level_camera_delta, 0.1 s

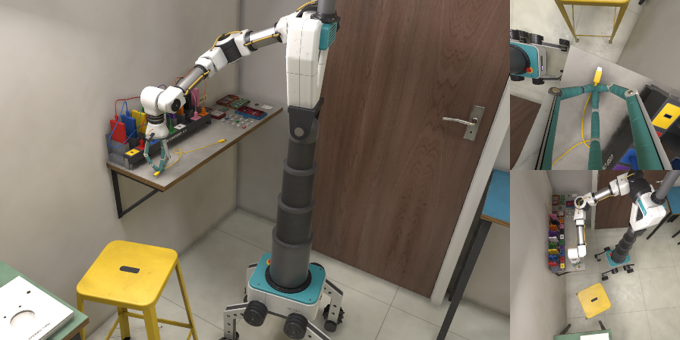R -335 895 1456, 0 100 -1, -77 0 64, 0, tips 0 -7 201, 5 3 201, -5 4 201. Base. Camera 1737, 2 52 85, 100 -4 0

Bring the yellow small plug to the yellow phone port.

R486501469501504500500t500509497i491494497m508494497 B500500500
